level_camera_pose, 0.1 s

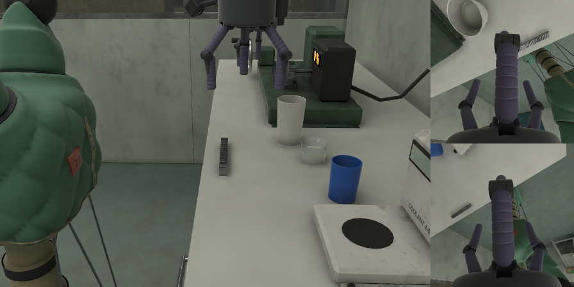R 45 167 596, 0 100 0, -4 0 -100, 102. L 113 236 1036, -1 100 0, -6 0 -100, 102. Camera 476, 0 41 91, 100 1 0
R511542399500600500496500400102 L528559509499600500494500400102

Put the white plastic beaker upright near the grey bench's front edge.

L541570513500600500493500400102
